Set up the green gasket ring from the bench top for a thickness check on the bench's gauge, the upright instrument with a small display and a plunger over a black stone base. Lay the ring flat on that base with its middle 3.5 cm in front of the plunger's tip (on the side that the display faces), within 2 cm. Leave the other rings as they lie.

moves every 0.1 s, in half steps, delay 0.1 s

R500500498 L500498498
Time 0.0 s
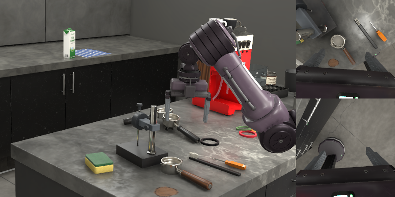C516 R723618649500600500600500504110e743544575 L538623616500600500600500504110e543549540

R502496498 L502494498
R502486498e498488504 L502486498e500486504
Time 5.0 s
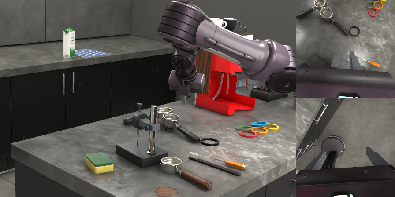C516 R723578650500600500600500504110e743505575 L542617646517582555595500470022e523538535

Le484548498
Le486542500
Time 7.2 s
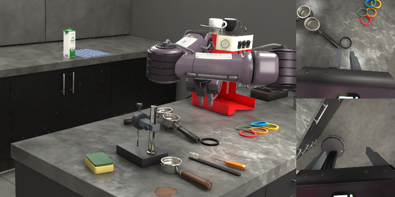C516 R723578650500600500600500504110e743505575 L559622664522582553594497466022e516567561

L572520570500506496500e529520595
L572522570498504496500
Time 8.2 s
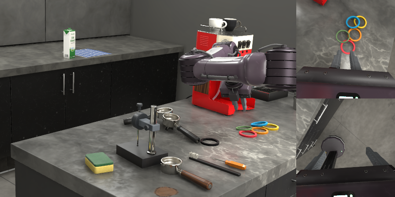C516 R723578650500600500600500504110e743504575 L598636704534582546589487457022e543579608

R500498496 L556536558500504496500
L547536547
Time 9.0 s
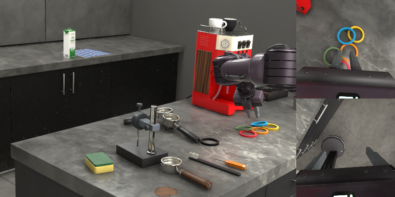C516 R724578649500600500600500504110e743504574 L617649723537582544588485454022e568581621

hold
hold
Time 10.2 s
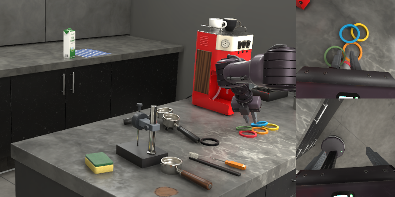C516 R724578650500600500600500504110e743504574 L615656724538581544587483454022e571584622

L502520492500500500500
L502512492
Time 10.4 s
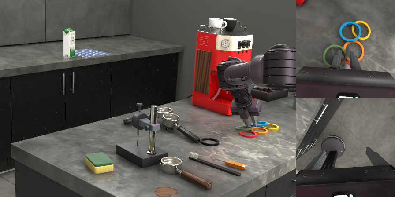C516 R724578650500600500600500504110e743504574 L615659724539581543587483454022e572585621

L500506494
L498502496
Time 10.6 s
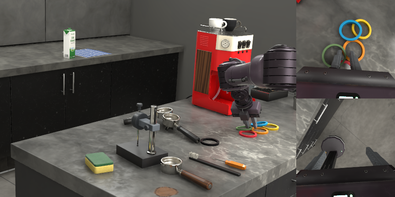C516 R724578650500600500600500504110e743504574 L616660724539581543587483454022e573586621

hold
hold
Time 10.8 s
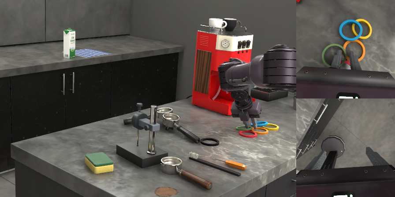C516 R724578649500600500600500504110e743504574 L616661724539581544587483454022e573586622

L498498494500500500478
hold
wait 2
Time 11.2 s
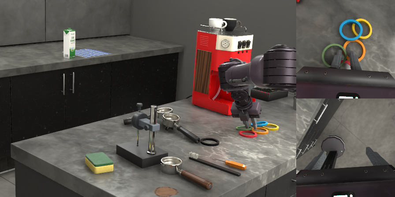C516 R724578650500600500600500504110e743504574 L616661724539581543587483454022e573586622

hold
hold
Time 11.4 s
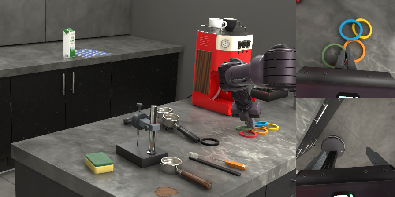C516 R724578650500600500600500504110e743504574 L616661724539581543587483454005e573586621

L500494494
L498486496
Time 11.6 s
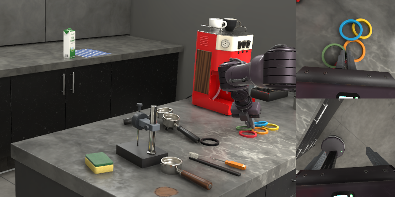C516 R724578650500600500600500504110e743504574 L616661724539581543587483454005e573586621

L498474496
L498460498
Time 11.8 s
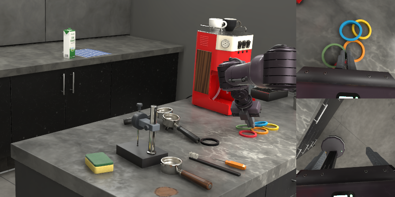C516 R724578650500600500600500504110e743504574 L615659724539581543587483454005e573586621

L496454498e496474504
L496462496
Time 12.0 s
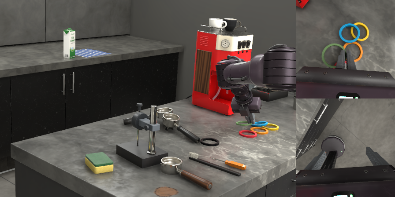C516 R724578650500600500600500504110e743504574 L615655724539581544587483454005e571584622

L496476496
L500488496
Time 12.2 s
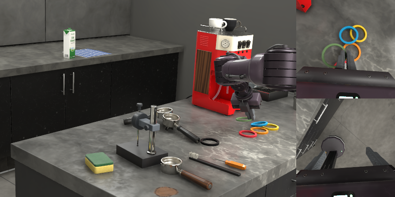C516 R724578649500600500600500504110e743505574 L615651724539581544587483454005e569581622

hold
hold
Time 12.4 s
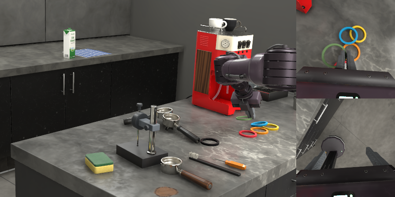C516 R724578649500600500600500504110e743505574 L615650724539581543587483454005e569581622

hold
L480482491500496500500
L460468489500492500500
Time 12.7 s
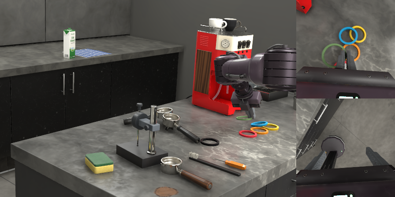C516 R724578650500600500600500504110e743505574 L615651724539581543587483454005e569581622

L444464490500480502500
L436468492498470502500
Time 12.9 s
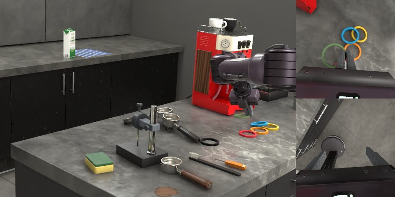C516 R724578650500600500600500504110e743505574 L612648724537581544588483456005e565580620

L432472494498466502500
L434476494498464502500
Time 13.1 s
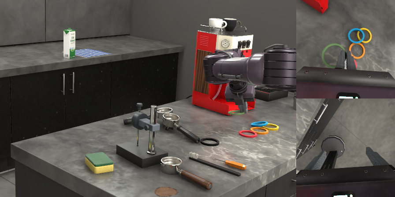C516 R724578649500600500600500504110e743505574 L604644723531582548593484467005e559580618

L438480494498464504500
L438484494498464504500
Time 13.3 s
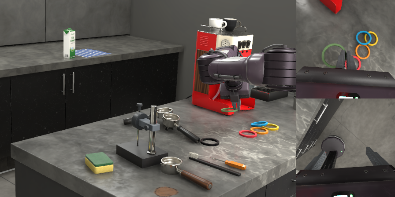C516 R723578649500600500600500504110e743505574 L598642723526582551596484477005e555579616

L438484494498464502500e488492494
L440488492498464502500e490488496
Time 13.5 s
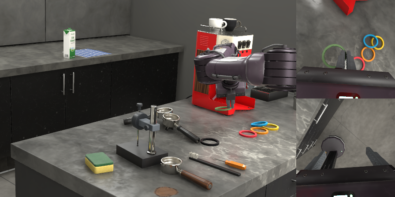C516 R724578650500600500600500504110e743505574 L590639722515583553599486494004e553579615

L442488490500464504500
L442490488498464504500
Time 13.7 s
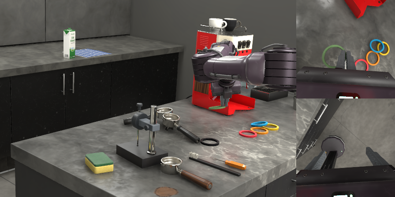C516 R724578650500600500600500504110e743504574 L585638722509584554599486505004e551578614

L442490488498464502500
L444492488498464504500
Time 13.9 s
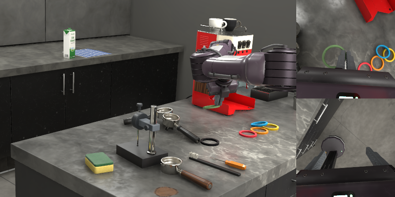C516 R723578649500600500600500504110e743505574 L577637721499584554597488522004e550577613

L444494486498464504500
L446494484498464504500
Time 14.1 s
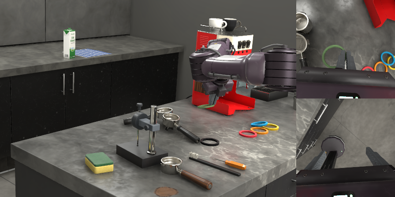C516 R723578649500600500600500504110e743505574 L570637720490585553593489535004e549577613

L448494484498464504500
L449494482498464502500
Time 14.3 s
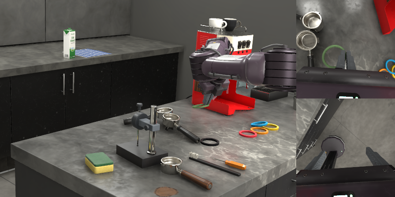C516 R724578650500600500600500504110e743505574 L566636719484585551589490545004e550577613

L449494480498464502500
L451496480498464504500
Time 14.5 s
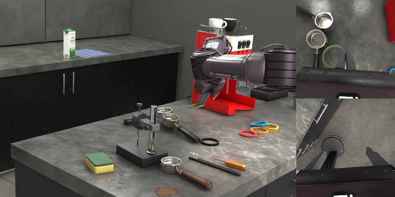C516 R724578650500600500600500504110e743505574 L559636717475585546580491560004e550576614

L451496478498464504500
L451498476498464504500
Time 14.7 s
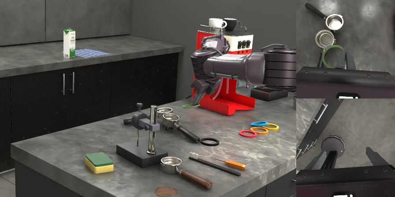C516 R723578649500600500600500504110e743505574 L553635715468585542571493570004e552576615

L453498477498464504500
L453498475498464504500
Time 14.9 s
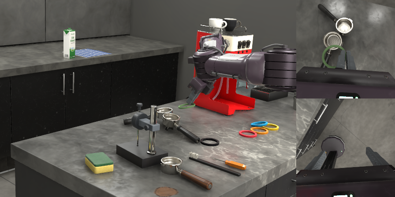C516 R723578650500600500600500504110e743505574 L547635713461585536561494579004e553576616

L453498475500464502500
L453498473500464502500
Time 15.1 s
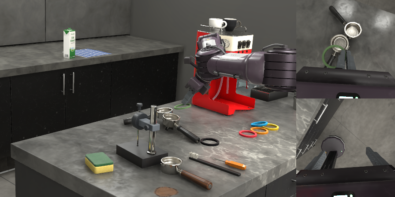C516 R723578650500600500600500504110e743505574 L542635711456585529549495587004e555575617

L453498471498464504500
L455498471498464504500
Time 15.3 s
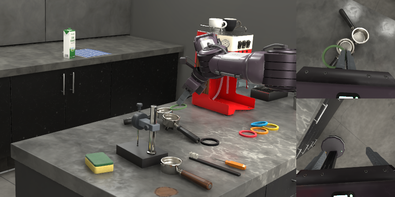C516 R724578650500600500600500504110e743505574 L537635708452584523537496593004e557574618

L457498469498464504500
L457498467498464504500
